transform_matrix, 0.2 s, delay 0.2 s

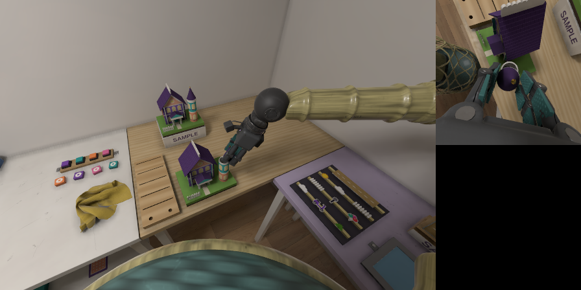R 527 -10 183, 6 39 -92, 99 -14 0, 41. Base. Head 5 45. Camera 131 6 621, 71 6 -70, 8 -100 0
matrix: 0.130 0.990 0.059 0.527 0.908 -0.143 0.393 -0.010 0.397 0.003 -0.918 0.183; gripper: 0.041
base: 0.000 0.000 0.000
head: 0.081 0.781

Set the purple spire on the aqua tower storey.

matrix: 0.131 0.990 0.059 0.530 0.908 -0.143 0.393 0.000 0.397 0.003 -0.918 0.183; gripper: 0.032
